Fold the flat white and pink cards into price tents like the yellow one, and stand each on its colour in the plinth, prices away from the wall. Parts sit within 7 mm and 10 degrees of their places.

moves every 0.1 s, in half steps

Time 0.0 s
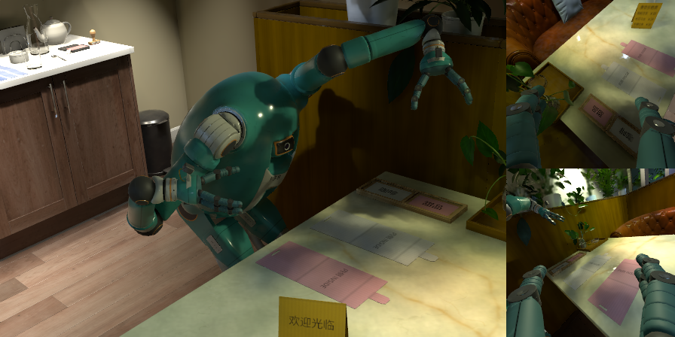C525 R477683617599507507505525403126t500425646i512574647m488574647e406729666 L622655677500575434401511512126t500575645i512426647m488426647e549629707

hold
B500499500
B499496499
B497493498
B496489496
B495485495
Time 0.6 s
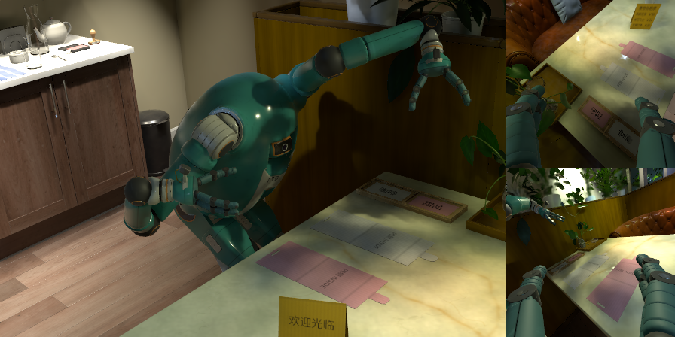C525 R473683615600507506504525403126t500425646i512574647m488574647e403729664 L619655674499575434401511513126t500575645i512426647m488426647e547629705

B494482494
B493479494
B492475493
B491473492
B490470490
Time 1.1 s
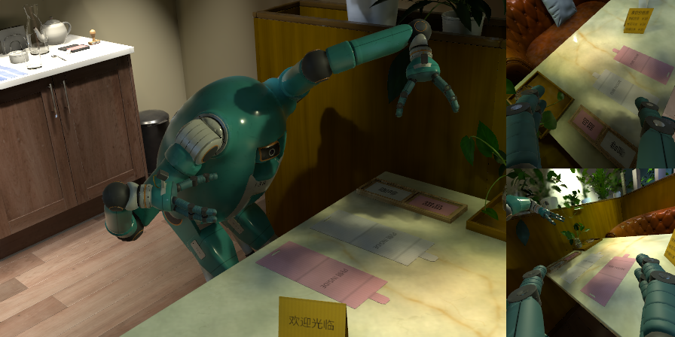C525 R460683607600507504502525403126t500425646i512574647m488574647e391729658 L607655663498575434402511516126t500575645i512426647m488426647e536629695

B490468490
B489466489
B488465489
B488464489
B488463489
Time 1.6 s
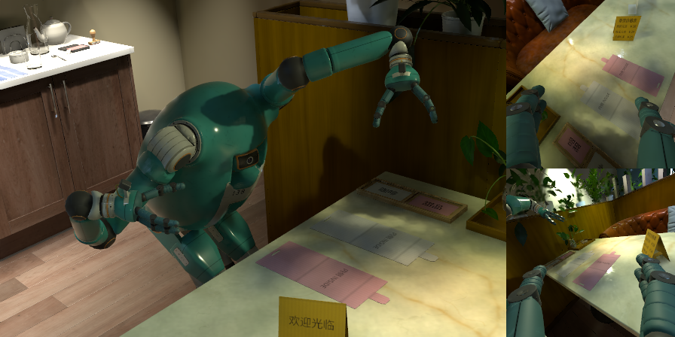C525 R439683596600507500498525403126t500425646i512574647m488574647e372729650 L588655645495575434403511520126t500575645i512426647m488426647e518629680

B488462488
B487462488
B487462488
B487462488
B488464489
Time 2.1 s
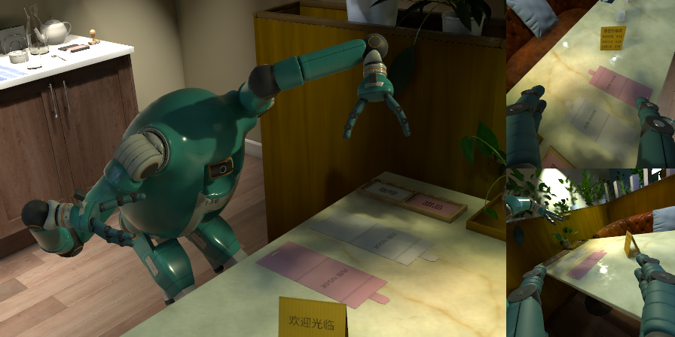C525 R415683584600507495493525403126t500425646i512574647m488574647e351729641 L566655627492575434404511524126t500575645i512426647m488426647e498629665

B489465489
B489467489
B489468490
B490471491
B491473492
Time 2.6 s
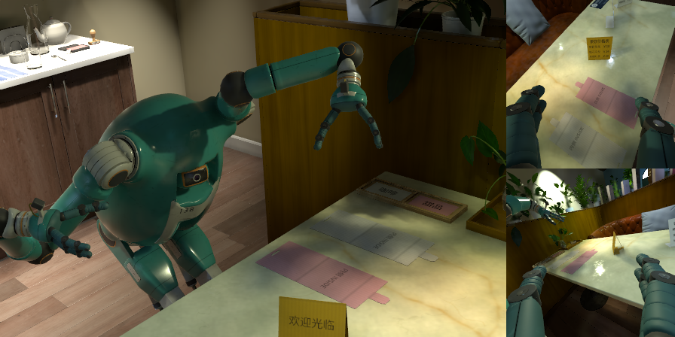C525 R393683575599507491490525404126t500425646i512574647m488574647e332729635 L546655611489575435405511528126t500575645i512426647m488426647e480629653

B493476493
B494479493
B494482494
B495485495
B496489497
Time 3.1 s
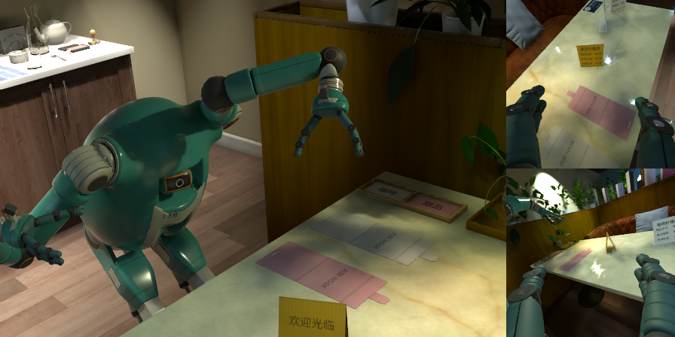C525 R380683570599507489487525404126t500425646i512574647m488574647e320729631 L534655602488575435405511530126t500575645i512426647m488426647e468629645

B498493498
hold
hold
hold
hold
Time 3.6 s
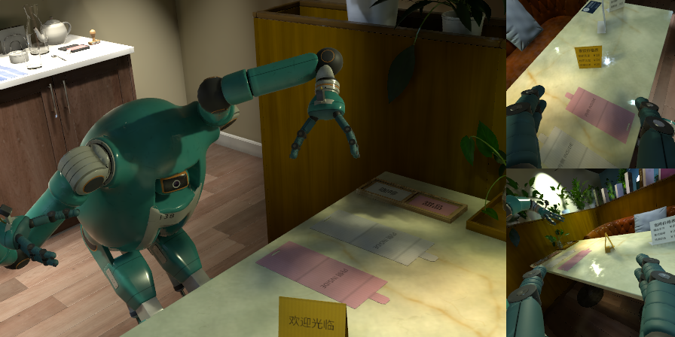C525 R379683569599507488487525404126t500425646i512574647m488574647e318729630 L532655601488575435405511530126t500575645i512426647m488426647e467629644

hold
R507502503505498497500t500505500i500495500m500495500 L514502489505496492500
R513504506510496494500t500512500i500488500m500488500 L529506475509492485500
R520506509515496490500 L544508461513490475500
R526506512519496488500t500510499i500490499m500490499 L556508450516486469500
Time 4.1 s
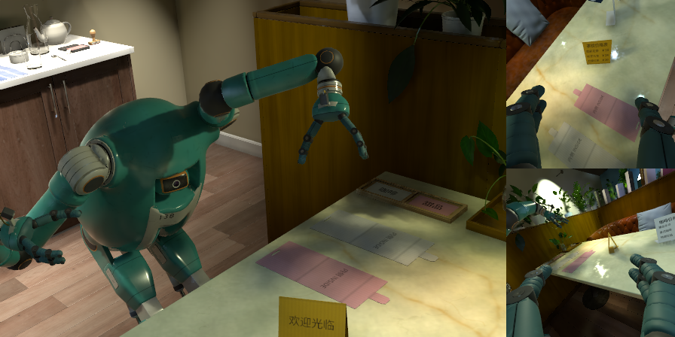C525 R381683570600504491490532406111t500435646i512563647m488563647e320731631 L538656596499580440406519527126t500575645i512426647m488426647e468632643

R530508514522494486500t500507500i500489500m500489500 L562508444516484462500
R531510516525492487500t500506500i500489500m500489500 L564508440515482457500e510532489
R531510516526490488500t500506500i500488500m500488500 L562506437513482454500e505536490
R532510517526490488500t500506500i500489500m500489500 L560504438509482451500e510542486
R533510519524492489500t500507500i500488500m500488500 L557506440507482448500e505548485
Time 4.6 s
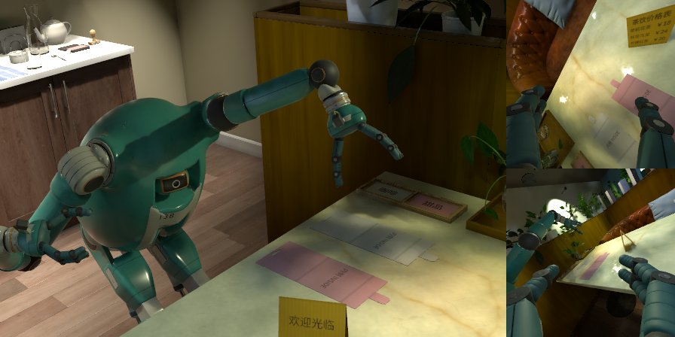C525 R390685575600493498502554416084t500445646i512547647m488547647e324734635 L557658581540579455417552518126t500575645i512426647m488426647e473641640

R533510519525490491500t500508500i500495500m500495500 L553506442506484446500
R533510519526490493500t500509500i500495500m500495500 L548504446502484444500
R533512519525490494500t500509500i500496500m500496500 L547504447499486442500
R534512521524488497500t500504500i500499500m500499500 L542504450498490440500
R534512524524486497500t500506499i500493499m500493499 L537504453496494438500
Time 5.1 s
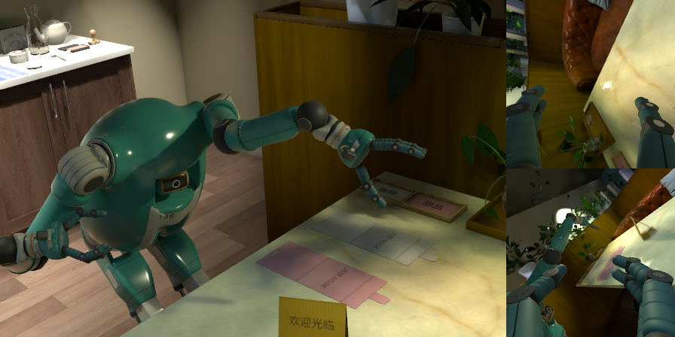C525 R399688581599486506514572431065t500457646i512539647m488539647e327736638 L571658566581548465453588510126t500575645i512426647m488426647e475657636

R534514524525488498500t500502500i500499500m500499500 L532504454495498437500
R536514522523488499500t500509499i500493499m500493499 L527504457495504437500
R537514524522486501500t500502500i500502500m500502500 L522508460495510437500
R536514527520484502500 L520512461498514437500
R536514527519484504500 L516516466504520438500
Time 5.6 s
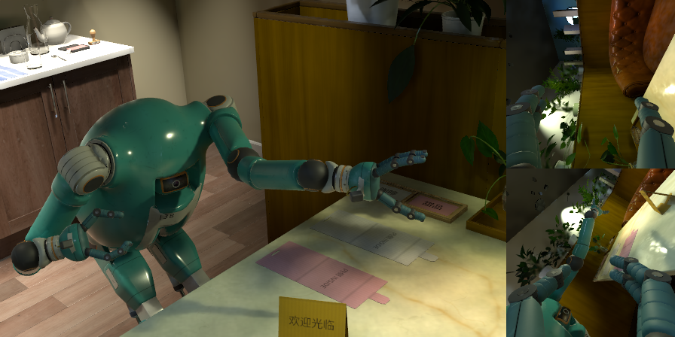C525 R409692588597483515522584451057t500462645i512537646m488537646e328737640 L578658554591493459511599509126t500575645i512426647m488426647e484678638

R537514529518484505500 L514520470510526441500
R537516529516484506500 L511524476517530444500
R540516529516484506500 L512524485525530446500e567550545
R537516529514484508500 L508524495531528452500e563546548
R534516528511486510500 L506518501536526456500
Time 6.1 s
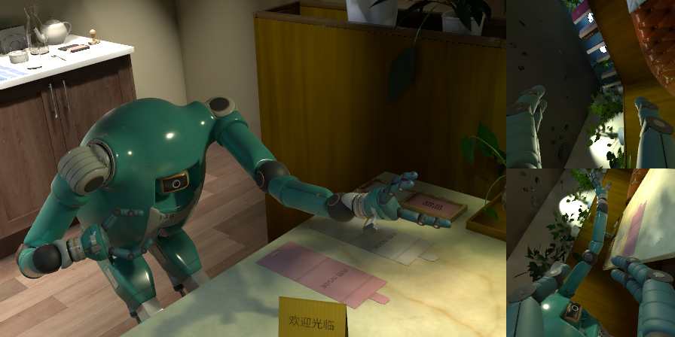C525 R419696596595486528523592469059t500461645i512538646m488538646e328737637 L580664547565464433561577517126t500575645i512426647m488426647e502693649

R535518530511484510500 L500516507541526460500
R538520530509482511500 L491518513546524461500
R540520529507484512500 L480522517547524463500
R540520529506484513500 L471526518550524466500
R540522529505484511500 L465534520551524472500
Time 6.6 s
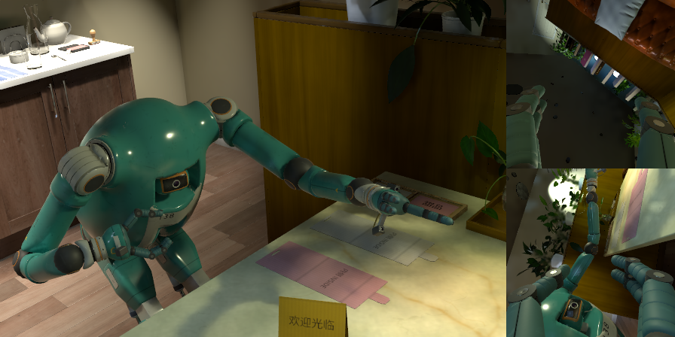C525 R429701605591493541517596479059t500461645i512538646m488538646e329738628 L576671550537482409587541527126t500575645i512426647m488426647e522698668

R540524529503484512500 L460538523551524475500
R540524529502484515500 L458546527548524479500
R540524529501484516500 L455548531549524483500e544456550
R540526526500484514500 L454550532548524486500e534458538
R541526524498486515500 L455554533548522486500
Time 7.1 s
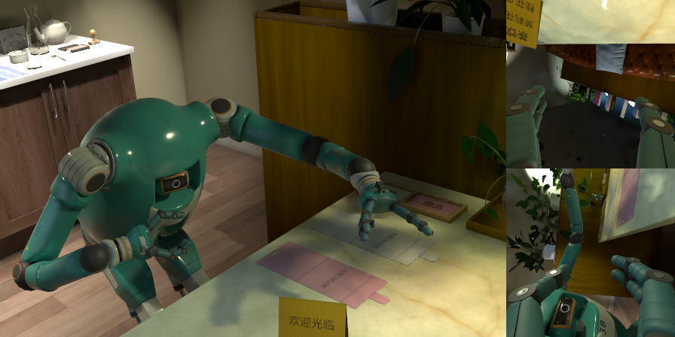C525 R440708613583503555507598483059t500461645i512538646m488538646e334739616 L565687557517522404597513520126t500575645i512426647m488426647e535689684

R543528523498486515500 L457556537547522489500
R543530523498488515500 L457558541547524492500
R542530521496488517500 L458558543545524493500
R542530518496490517500 L456558547546524494500
R543532515496490517500 L457558548546522497500
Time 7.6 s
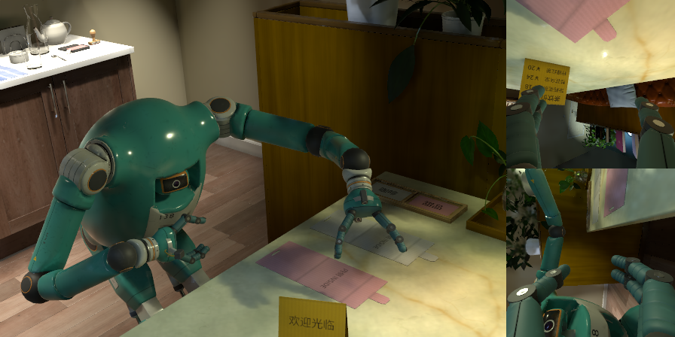C525 R452717620575517564495598481059t500461645i512538646m488538646e344739602 L553704569501561421600499501126t500575645i512426647m488426647e538683687

R545532514495492518500 L459554552544522498500
R544532513495494518500 L459550555543524497500
R542532511496496517500 L462546555541524498500
R538528507497496514500 L468538551536520501500
R531524504498498511500 L474528545529516501500
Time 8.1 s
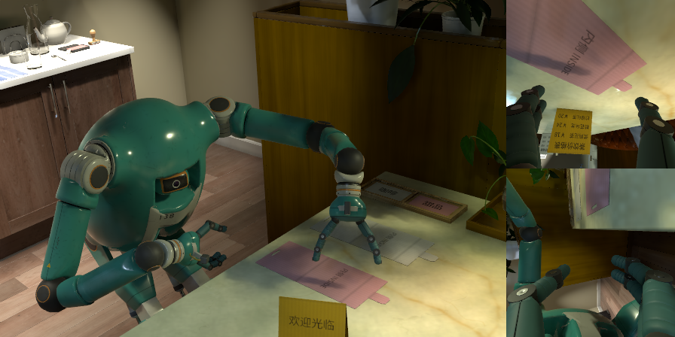C525 R463726623567530568481595477059t500461645i512538646m488538646e357740592 L542718585489586451598501480126t500575645i512426647m488426647e538679686

R524518504498500508500 L480520536523512499500
R517512504500500507500 L488514526517510501500
R510506501 L492508514510506501500
R503502498498500501500
hold
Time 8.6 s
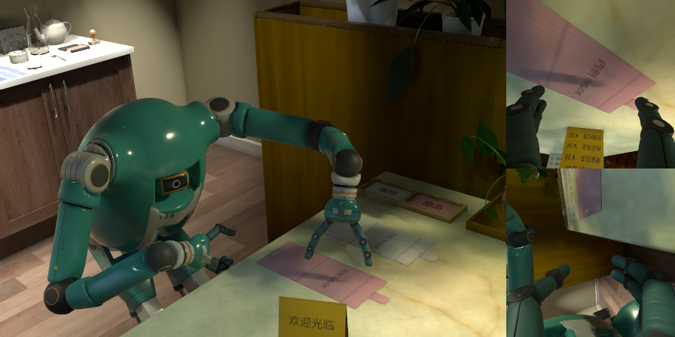C525 R467729623565534568476594476059t500461645i512538646m488538646e361740590 L539722591486592463596504473126t500575645i512426647m488426647e538678686

R498500501
hold
Lt500503499i500497499m500497499
Lt500512493i500488494m500488494
Lt500521486i500479487m500479487
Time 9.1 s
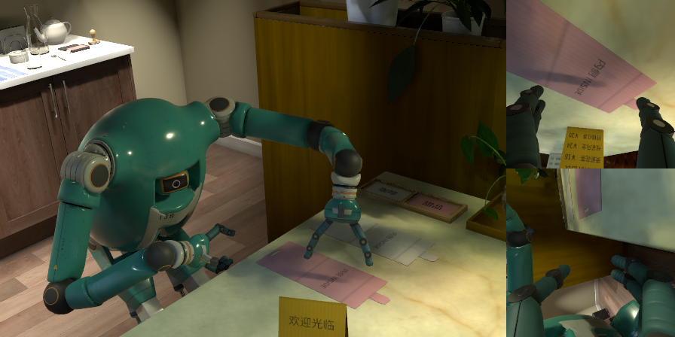C525 R467729624565534568476594475059t500461645i512538646m488538646e361740590 L539722591486592463596504473126t500579644i512422645m488422645e538678686

Lt500522482i500476484m500476484
Lt500517486i500482487m500482487
Lt500509492
hold
hold
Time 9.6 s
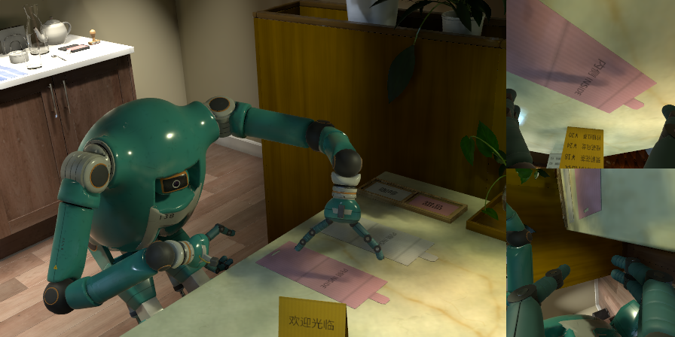C525 R467729624565534568476594475059t500461645i512538646m488538646e361740591 L539722591486592463596504473126t500602626i512399629m488399629e538678686

L500522493
L500544486500502500500
L498552482
L499548484500502500500
L501542490
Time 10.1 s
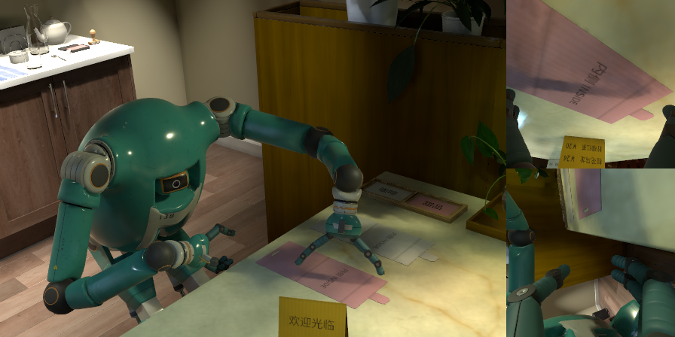C525 R467729624565534568476594475059t500461645i512538646m488538646e361740591 L538732588485592464596505472126t500602626i512398629m488398629e536683682

L501534497
L500528500
L500520500
L501514502500500500500t500499500
L500512504
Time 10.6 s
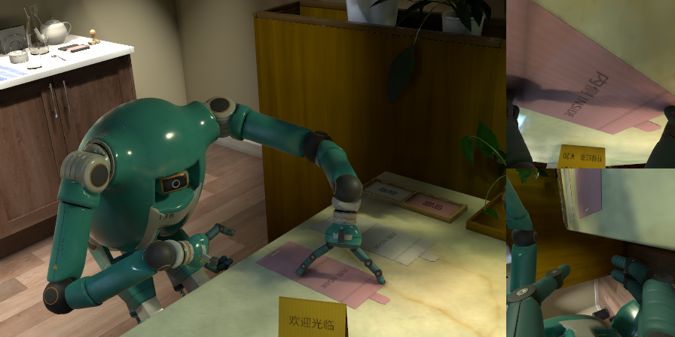C525 R467729624565534568477594475059t500461645i512538646m488538646e361740591 L538737587486592463596503472126t500603625i512398629m488398629e535686682

L492510517
L482510535
L472510553
L466512562
L464512566
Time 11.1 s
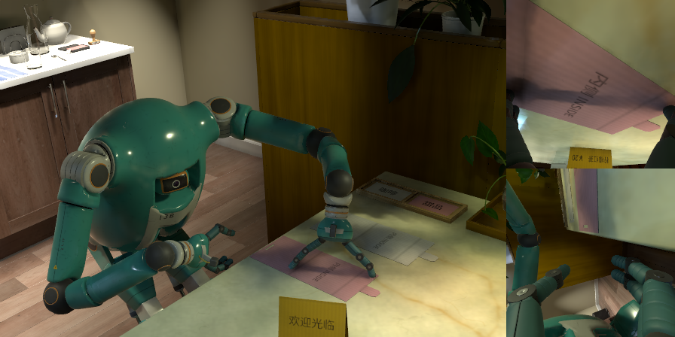C525 R467729624565534568477594475059t500461645i512538646m488538646e361740591 L533737596487592462596502472126t500602625i512397628m488398629e539687692

L463510568
L461510570502498503500
L463512568t500499501
L463512568
L464510566
